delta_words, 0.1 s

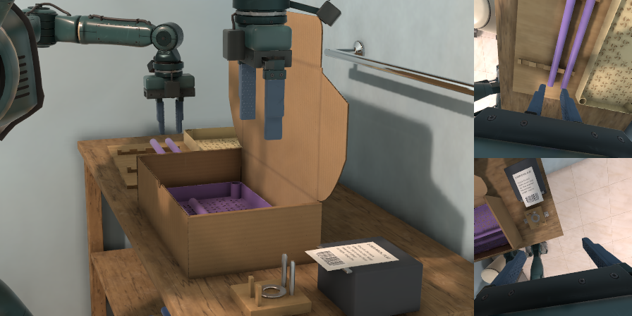R 30 196 930, 0 100 0, 24 0 -97, 110. L -152 377 1697, 1 100 0, 96 -1 28, 30. Base. Camera 493, 0 26 97, 100 0 0

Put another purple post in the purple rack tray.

R right 0 L left 3 down 5 away 8 B500500500
